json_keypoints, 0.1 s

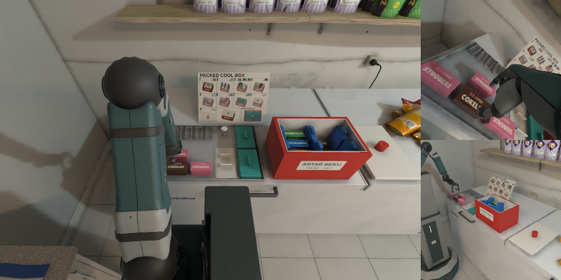R 103 -461 133, 5 2 -100, -1 -100 -2, 39, tips 15 10 124, 15 84 125, 6 44 74. Base. Head -90 48. Camera -60 94 865, 0 -67 -74, -100 0 0
{"arm": {"points": [98.0, -463.8, 253.0, 103.6, -431.6, 133.8, 103.3, -490.9, 132.6], "thumb": [14.8, 9.8, 124.4], "index": [15.0, 84.3, 125.5], "middle": [6.3, 43.8, 74.4]}, "base": [0.0, 0.0, 0.000], "head": [-1.570, 0.839]}

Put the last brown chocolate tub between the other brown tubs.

{"arm": {"points": [100.1, -462.4, 218.9, 105.7, -430.8, 99.6, 105.2, -490.1, 98.6], "thumb": [14.8, 9.6, 124.4], "index": [15.0, 83.9, 125.5], "middle": [6.4, 43.8, 74.5]}, "base": [0.1, 0.0, 0.000]}
